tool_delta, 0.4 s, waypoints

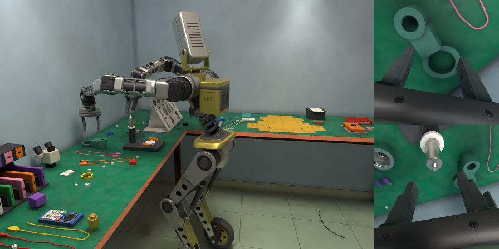R -326 321 1533, -32 94 13, -37 0 -93, 55. L -545 423 1506, 0 100 0, -96 0 -30, 60. Base. Camera 540, 0 26 97, 100 1 0

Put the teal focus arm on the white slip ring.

R500500500 L491490527500500439500
